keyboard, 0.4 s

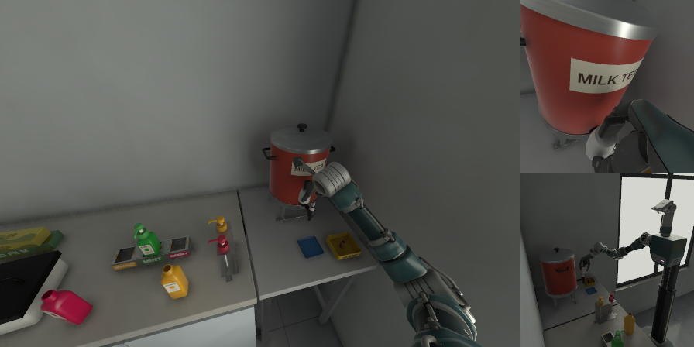R 176 463 500, -28 94 19, 56 0 83, 34, tips 16 21 124, 24 71 125, 6 69 125, -10 43 56, -22 41 51. Base. Camera 723, 0 58 81, 100 0 0

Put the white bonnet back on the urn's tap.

> d38 w8 q8 x15
